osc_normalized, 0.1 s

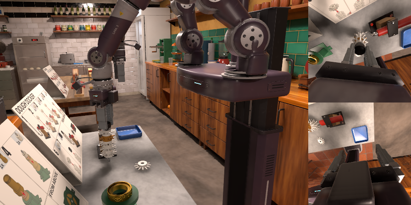R 379 -232 277, 0 1 -100, 0 -100 -1, 94. L 471 24 161, 0 0 -100, -56 -83 0, 31. Base. Camera 519 760 420, -28 -93 -26, -96 29 -3

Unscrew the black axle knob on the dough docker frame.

[0.000, 0.000, 0.000, 0.000, 0.000, 0.000, -1.00, 0.000, 0.000, 0.000, 0.000, 0.000, 0.000, 0.07, 0.000, 0.000, 0.000]
